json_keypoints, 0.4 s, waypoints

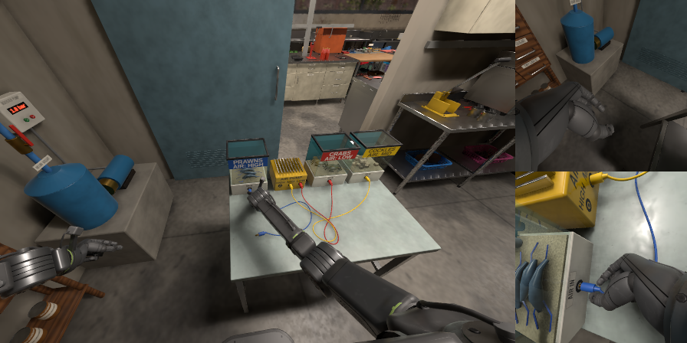R 660 -45 39, 75 51 -42, 0 -64 -77, 9, tips 14 25 104, 13 55 105, 6 38 53, -8 36 47, -18 35 43. L 426 404 143, 31 -56 -77, -54 -77 34, 15, tips 13 -20 104, 13 -59 105, 5 -36 62, -8 -34 56, -18 -33 50. Base. Camera 135 -8 684, 72 -10 -68, -13 -99 0
{"right": {"points": [569.6, -106.5, 90.2, 659.5, -36.2, 50.6, 659.7, -54.8, 28.4], "thumb": [14.5, 24.6, 104.0], "index": [13.0, 54.5, 105.0], "middle": [5.8, 37.9, 52.9], "ring": [-8.3, 36.3, 47.2], "little": [-18.3, 34.6, 42.9]}, "left": {"points": [388.3, 471.1, 234.7, 416.6, 390.4, 148.6, 435.4, 417.4, 136.7], "thumb": [12.7, -20.0, 104.5], "index": [12.9, -59.0, 105.3], "middle": [4.8, -36.3, 62.3], "ring": [-8.0, -33.6, 55.6], "little": [-17.9, -33.0, 49.8]}, "base": [0.0, 0.0, 0.000]}

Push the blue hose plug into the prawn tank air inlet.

{"right": {"points": [565.9, -104.8, 87.9, 657.6, -36.0, 49.6, 657.7, -55.0, 27.1], "thumb": [13.4, 23.8, 104.3], "index": [13.0, 54.5, 105.8], "middle": [5.3, 37.7, 58.7], "ring": [-8.3, 33.7, 53.7], "little": [-17.8, 33.1, 47.1]}, "left": {"points": [388.7, 471.0, 234.6, 416.9, 390.4, 148.5, 435.8, 417.5, 136.5], "thumb": [13.0, -19.5, 104.4], "index": [12.8, -59.0, 105.0], "middle": [4.7, -36.5, 62.6], "ring": [-8.1, -33.6, 55.7], "little": [-17.4, -33.3, 49.2]}, "base": [-0.2, 0.1, 0.000]}
